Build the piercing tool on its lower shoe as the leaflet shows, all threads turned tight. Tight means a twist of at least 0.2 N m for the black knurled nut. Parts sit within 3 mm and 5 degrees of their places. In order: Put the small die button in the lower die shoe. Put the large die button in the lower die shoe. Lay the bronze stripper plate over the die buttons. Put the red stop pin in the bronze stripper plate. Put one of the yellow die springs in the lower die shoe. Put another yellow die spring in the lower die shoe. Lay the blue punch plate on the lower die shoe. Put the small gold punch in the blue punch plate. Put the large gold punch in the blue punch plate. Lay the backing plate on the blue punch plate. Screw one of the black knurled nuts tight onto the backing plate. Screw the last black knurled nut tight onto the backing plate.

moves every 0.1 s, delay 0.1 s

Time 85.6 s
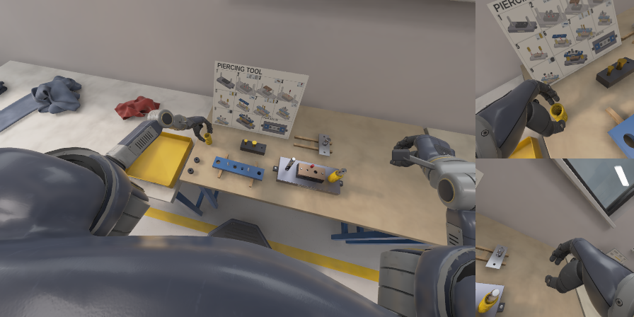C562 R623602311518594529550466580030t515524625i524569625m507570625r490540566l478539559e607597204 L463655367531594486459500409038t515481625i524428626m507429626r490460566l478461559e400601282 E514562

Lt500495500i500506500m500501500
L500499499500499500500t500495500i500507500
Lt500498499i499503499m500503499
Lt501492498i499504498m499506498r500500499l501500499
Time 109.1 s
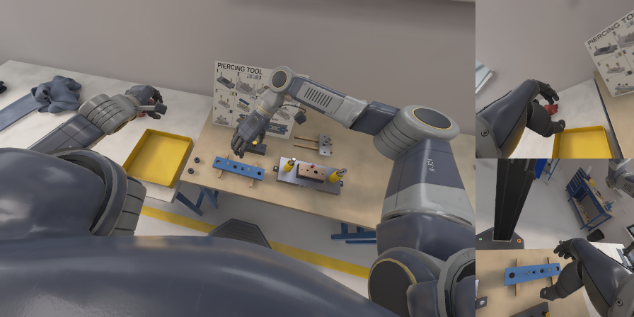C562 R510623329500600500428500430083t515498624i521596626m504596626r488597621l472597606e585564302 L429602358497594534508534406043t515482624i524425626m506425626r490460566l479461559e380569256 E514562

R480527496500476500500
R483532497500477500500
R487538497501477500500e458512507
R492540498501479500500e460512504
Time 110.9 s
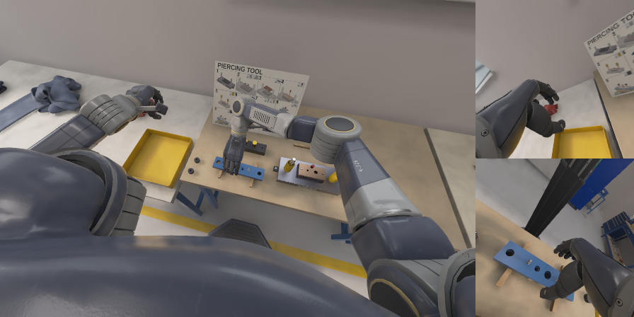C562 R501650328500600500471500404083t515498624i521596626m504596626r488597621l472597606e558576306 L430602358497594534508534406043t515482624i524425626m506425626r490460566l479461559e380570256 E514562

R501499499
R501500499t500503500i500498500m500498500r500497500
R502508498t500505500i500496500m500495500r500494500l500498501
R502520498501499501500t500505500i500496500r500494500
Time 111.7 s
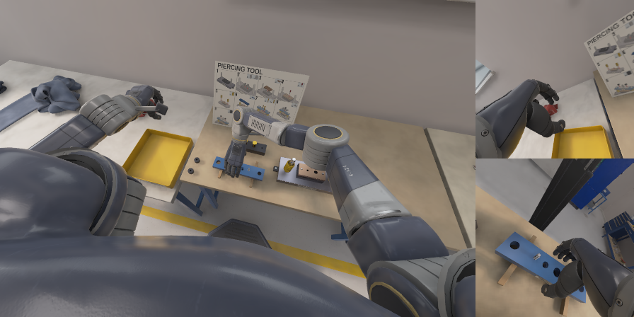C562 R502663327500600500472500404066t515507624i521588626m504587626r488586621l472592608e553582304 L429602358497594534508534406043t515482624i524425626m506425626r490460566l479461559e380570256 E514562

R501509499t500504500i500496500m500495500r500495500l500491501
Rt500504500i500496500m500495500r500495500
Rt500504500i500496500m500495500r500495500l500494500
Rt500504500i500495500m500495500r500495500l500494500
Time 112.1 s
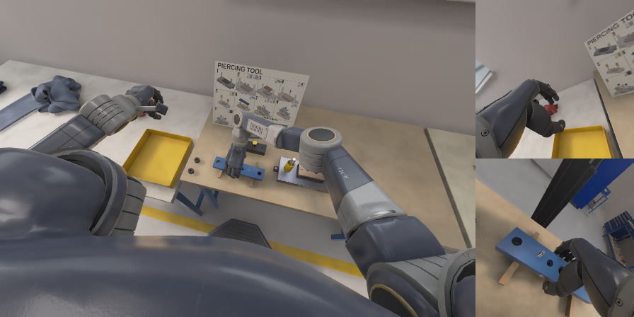C562 R502665328500600500472500404056t515512624i521584626m504581626r488580621l472583609e552583303 L429602358497594534508534406043t515482624i524425626m506425626r490460566l479461559e380570256 E514562

Rt500504500i500495500m500495500r500495500l500494500
Rt500499500i500495500m500499500r500501500l500494500
Ri500495500l500499500
Rt500504500i500498500m500498499r500499500l500499500
Rt501521497i500490498m500493498l500498500
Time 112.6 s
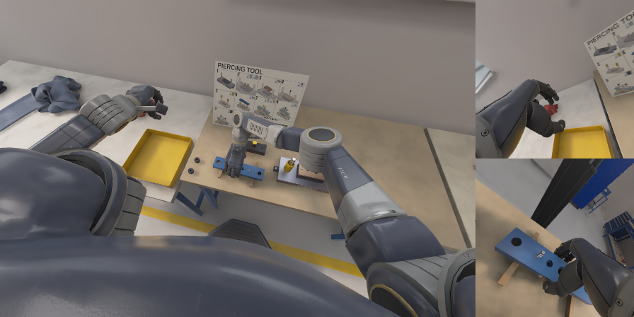C562 R502665328500600500472500404050t515514624i521578626m504579625r488579622l472578609e552583303 L429602358497594534508534406043t515482624i524425626m506425626r490460566l479461559e380570256 E514562

Rt502535491i500482496m500489497r500496500l500497500
Rt503541488i500478495m500487497r500494499l501496500
hold
Rt503540487i499476495m501485497r500494499
Rt503541487
Ri499477495l500496500
R501494499500502500500
R501489499500503500500
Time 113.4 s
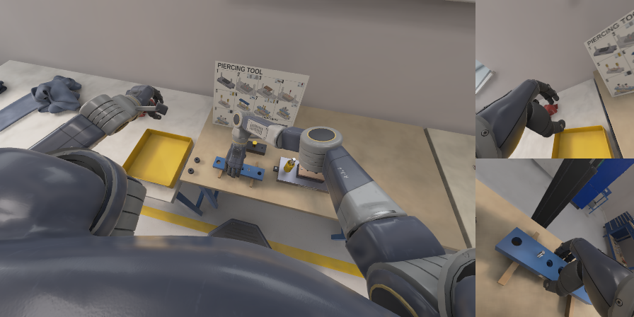C562 R502665328500600501472501404048t515515625i521577625m504578626r487578621l472577609e553583303 L430602358497594534508534406043t515482624i524425626m506425626r490460566l479461559e380570256 E514562

R503482499499505500500
R504476498500508501500t502542486m500487496r500495499l500496500
R508469497500512501500
R511469496500514500500
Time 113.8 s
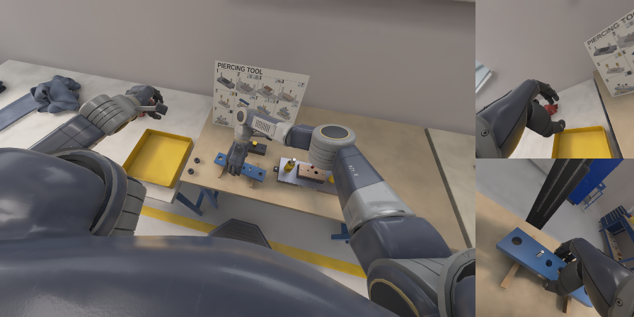C562 R504658327500600500460500408048t517515625i520577625m504577626r487577621l472575609e563580303 L429602357497594534508534406043t515482624i524425626m506425626r490460566l479461559e380570255 E514562

R515473497500516500500e535492498
R517478497500518500500t500542486l501497500e536493495
R518480497500519500500e536494492
R517481497500519501500e534495490
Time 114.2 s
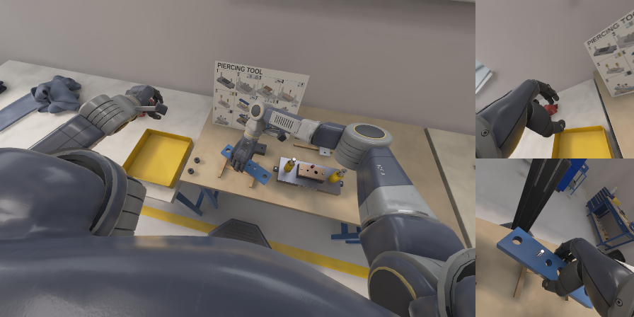C562 R511650327501600501438501422048t518515625i520578625m504577626r487576621l472575609e579578301 L429602358497594534508534406043t515482624i524425626m506425626r490460566l479461559e380570255 E514562

R517483496500519501500t499542486r501495500e533496488
R516484496500519500500e530496487
R516485496500518500500e528496486
R517485497500518500500e527495485
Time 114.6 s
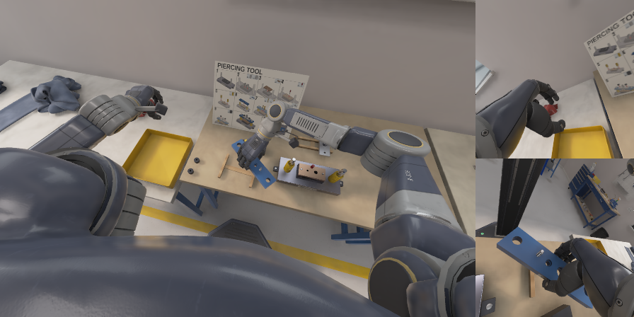C562 R518645326500600500418500442048t518515625i520577625m504577626r488576622l472575609e593577294 L429602358497594534508534406043t515482624i524425626m506425626r490460566l479461559e380570255 E514562

R517486497500519500500t498542486e526495484
R516486497500519500500e525494483
R516486497500519500500e523494483
R515487497500518500500e522494482
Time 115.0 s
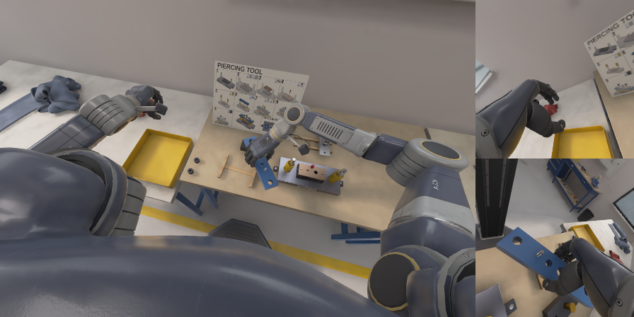C562 R525641325501600500405501468048t517515625i520577625m504577626r488576622l472575609e604575286 L429602358497594534508534406043t515482624i524425626m506425626r490460566l479461559e380570255 E514562

R515488497500518500500e520494482
R515488496500519500500e519491482
R516488497500519500500t497542486r501494499e518492481
R515488497500518500500e517491481
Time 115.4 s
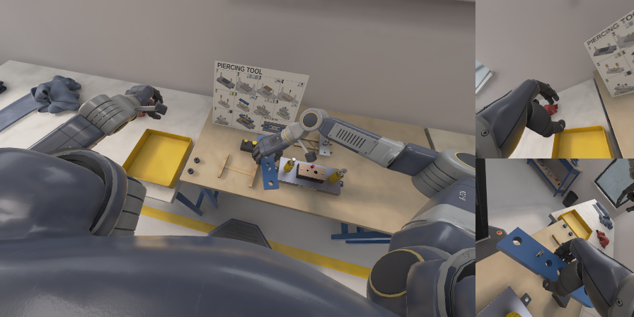C562 R531639324501600499400501496048t517515625i520577625m504577626r488576622l472575609e613572278 L429602358497594534508534406043t515482624i524425626m506425626r490460566l479461559e380570256 E514562

R515488497501518500500e516490481
R515488497501519500500e515487482
R515488497500519500500e513488483
R515488497500519500500e512487483
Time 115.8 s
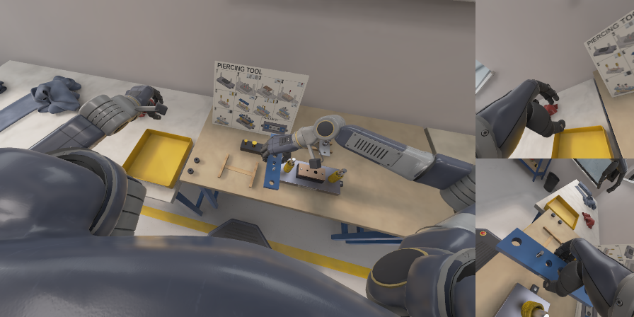C562 R538636324501600500403501524048t516514625i520577625m504577626r488576622l472575609e619568269 L429602358497594534508534406043t515482624i524425626m506425626r490460566l479461559e380570256 E514562

R515488497500518500500e511485484
R514488497500518500500e510484485
R514488497500519500500e508482487
R515488497500519500500e508481486
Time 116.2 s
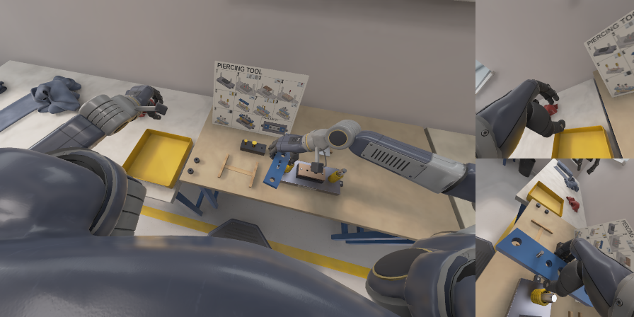C562 R544633323501600499413501550048t516514625i520577625m504577626r488577622l472575609e624562262 L429602358497594534508534406043t515482624i524425626m506425626r490460566l479461559e380570256 E514562

R515488497500519499500
R515488497500519499500
R515488497500518500500
R515488497500519500500
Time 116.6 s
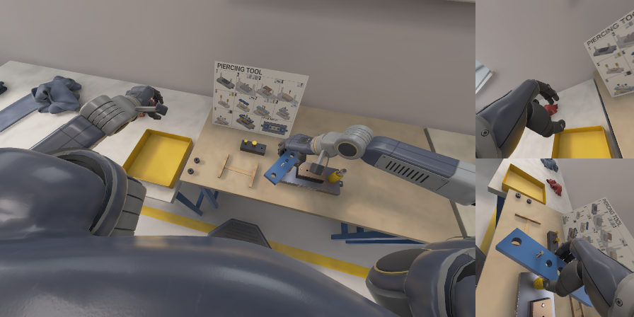C562 R551631323501600499431501572048t516514625i520577625m503577626r488577622l472575609e626557256 L429603358497594534508534406043t515482624i524425626m506425626r490460566l479461559e380570256 E514562

R515488497500519500500
R516488497500519500500
R516488497500519500500
R516488497500519499500
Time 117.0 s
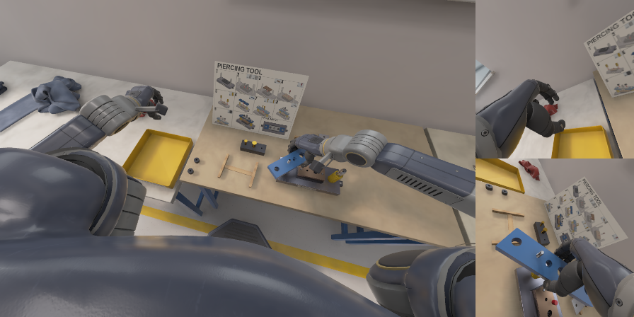C562 R558628322500600499454501589048t515514625i520577625m504577626r488577622l472575609e628559249 L429603358497594534508534406043t515482624i524425626m506425626r490460566l479461559e380570256 E514562

R517489497500518499500
R518489497500518500500
R519489497500519500500
R520490496500519500500
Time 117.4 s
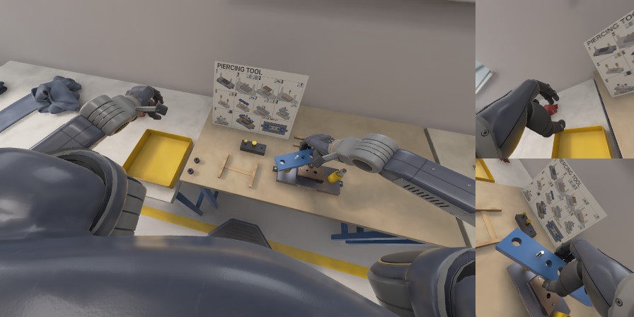C562 R566625321500600499481501598048t515514625i520577625m504577626r488577622l472575609e629562243 L429603358497594534508534406043t515482624i524425626m506425626r490460566l479461559e380570256 E514562

R522492496500518499500
R523493496500518499500t497542486r500494499l500497500e500503491
R523499496500519500500e500507490
R522507496500518500500e498511493
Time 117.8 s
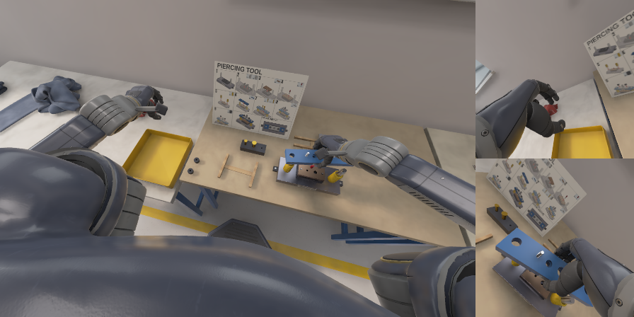C562 R576625320500600499509501600048t515514625i520577625m503577626r488577622l472576609e629565237 L429602358497594534508534406043t515482624i524425626m506425626r490460566l479461559e379570256 E514562

R515513497500514499500e497514498
R506514498500508499500e497515501
R500508498500503500500e497509502
R499500498500501500500e499501502
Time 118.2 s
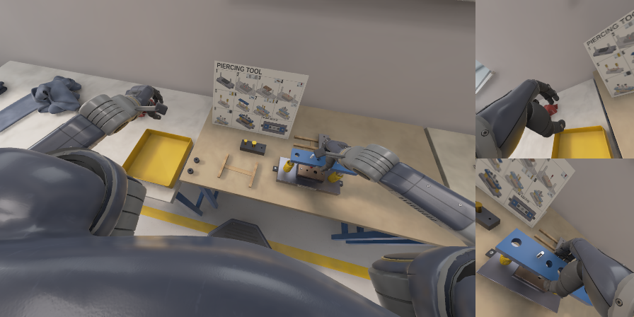C562 R581632320500600498524502597048t514514625i520577625m503577626r487577622l472576609e627571236 L429602358497594534508534406043t515482624i524425626m506425626r490460566l479461559e379570256 E514562

Rt504542486e500496503
hold
hold
hold
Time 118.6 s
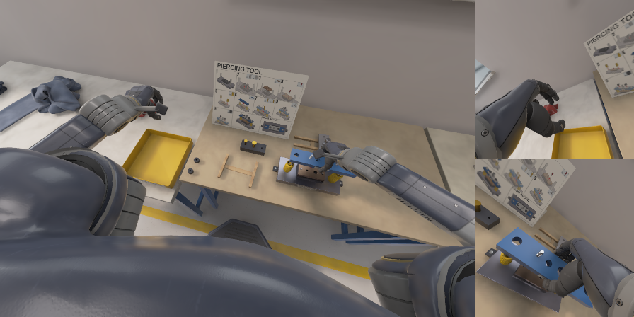C562 R581633320500600498524502597048t518515625i520577626m503577626r488576622l472575609e627571236 L429602358497594534508534406043t515482624i524425626m506425626r490460566l479461559e379570256 E514562

R499494499
R498494499
Rt499542486
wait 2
R499497499
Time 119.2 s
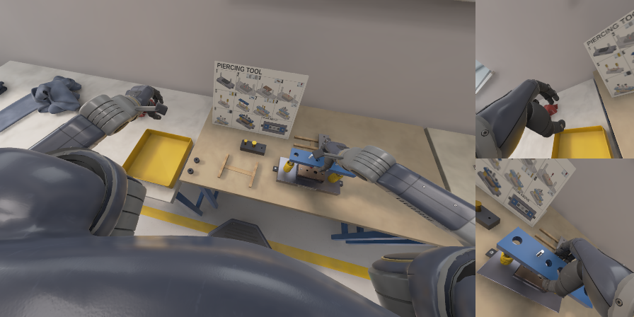C562 R580632320500600498524502597048t517515625i520577626m503577626r488576622l472575609e627571236 L429602358497594534508534406043t515482624i524425626m506425626r490460566l479461559e379570256 E514562

R499500499
hold
Rt498542486l501497500
R499494498
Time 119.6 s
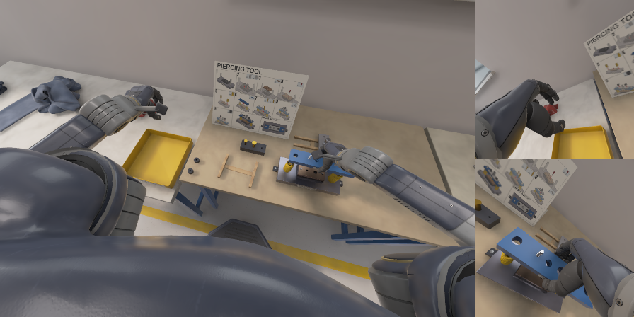C562 R580634320500600498524502597048t517515625i520577626m503577626r488576622l472575609e627572236 L429602358497594534508534406043t515482624i524425626m506425626r490460566l479461559e379570256 E514562

hold
hold
hold
R499496499t497542486l501498500
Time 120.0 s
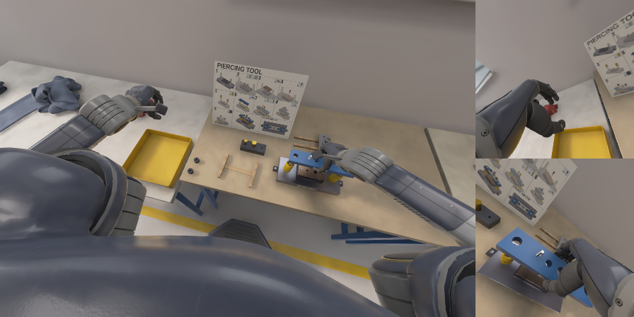C562 R580634320500600498524502597048t517514625i520577626m503577626r488576622l472575609e627572236 L429602358497594534508534406043t515482624i524425626m506425626r490460566l479461559e379570256 E514562

R500497500500498501500
R500499500500496502500e501496498
R500499499500496501500e501496498
R499500498e501498499
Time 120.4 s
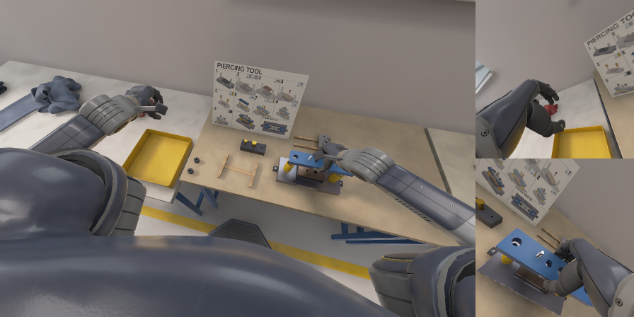C562 R580636320498600498519502598048t515514625i520577626m503577626r487577622l473576609e627572235 L429602358497594534508534406043t515482624i524425626m506425626r490460566l479461559e379570256 E514562

R499499499e500500501
R499499499e500500502
R499499499e500500502
R499500498e500500501
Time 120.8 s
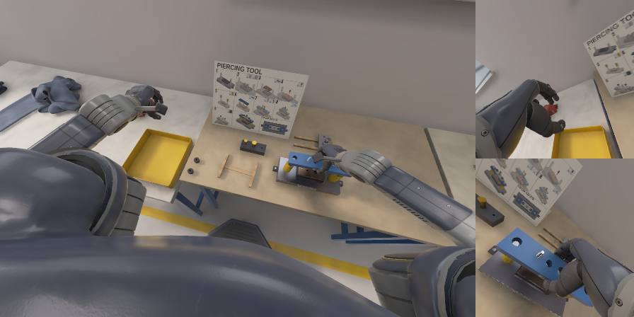C562 R580638321498600498519502598048t515515625i520577626m503577626r487577622l472576609e627573235 L429602358497594534508534406043t515482624i524425626m506425626r490460566l479461559e379570256 E514562

R500501498e500500501
R500501499e500500501
R500500499e500500501
R499499499e500500501
